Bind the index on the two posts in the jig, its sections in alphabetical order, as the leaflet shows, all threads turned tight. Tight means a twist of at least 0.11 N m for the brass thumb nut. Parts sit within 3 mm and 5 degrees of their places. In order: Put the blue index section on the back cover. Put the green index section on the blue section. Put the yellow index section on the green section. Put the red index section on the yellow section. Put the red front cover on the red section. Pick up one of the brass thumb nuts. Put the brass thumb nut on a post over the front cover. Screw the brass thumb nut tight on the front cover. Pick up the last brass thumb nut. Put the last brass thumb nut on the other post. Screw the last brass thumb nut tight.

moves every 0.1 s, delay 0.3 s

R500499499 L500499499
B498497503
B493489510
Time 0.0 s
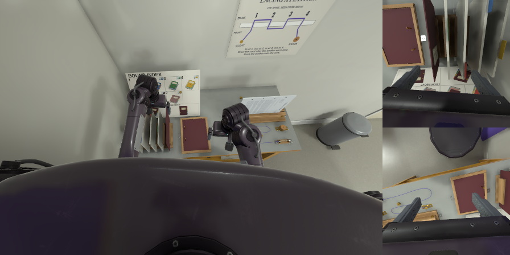C565 R532653309500600500400500508110e549617222 L452665352500600500400500508110e444616262

B487478519
B482467528
B477457536
R504500497 B473450542
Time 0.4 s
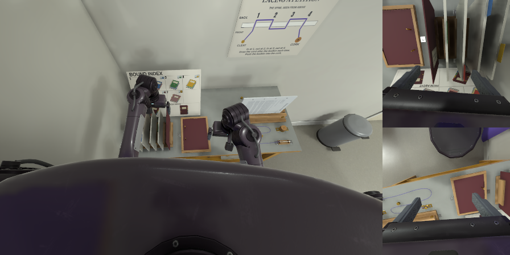C565 R532653308500600499400501508110e550617220 L453666351501600499400501508110e446616261

B471447546
B471445548
B472446547
B473449544
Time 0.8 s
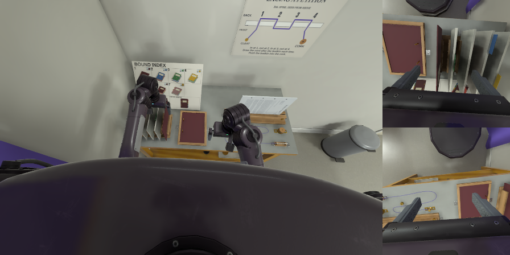C565 R532653308500600500400500508110e548617222 L453665352500600500400500508110e444616263

B475454540
B479462533
B484472525
B490482516
